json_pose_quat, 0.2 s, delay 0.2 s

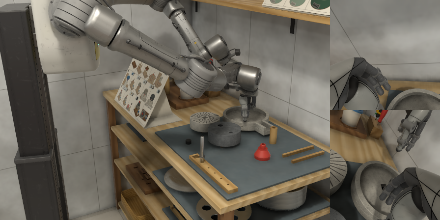R 704 105 886, 0 0 -100, 42 91 0, 37, tips 14 24 134, 26 77 136, 7 77 135, -11 44 71. L 736 255 965, 18 -21 -96, -68 -74 3, 37, tips 14 -24 134, 26 -77 135, 6 -77 135, -11 -43 72. Base. Camera 149 -1299 1520, 14 92 -37, 99 -17 -3
{"right": {"position": [0.704, 0.105, 0.886], "rotation": [0.001, 0.213, 0.977, 0.002], "gripper": 0.037, "thumb": [0.014, 0.024, 0.134], "index": [0.026, 0.077, 0.136], "middle": [0.007, 0.077, 0.135], "ring": [-0.011, 0.044, 0.071]}, "left": {"position": [0.736, 0.255, 0.965], "rotation": [0.064, 0.924, -0.357, 0.124], "gripper": 0.037, "thumb": [0.014, -0.024, 0.134], "index": [0.026, -0.077, 0.135], "middle": [0.006, -0.077, 0.135], "ring": [-0.011, -0.043, 0.072]}, "base": [0.000, 0.000, 0.000]}

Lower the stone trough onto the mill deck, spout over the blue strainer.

{"right": {"position": [0.704, 0.106, 0.885], "gripper": 0.036, "thumb": [0.014, 0.024, 0.135], "index": [0.026, 0.078, 0.136]}, "left": {"position": [0.787, 0.267, 0.899], "rotation": [0.044, 0.942, -0.301, 0.140], "thumb": [0.014, -0.023, 0.134], "index": [0.026, -0.078, 0.135], "ring": [-0.011, -0.044, 0.071]}}
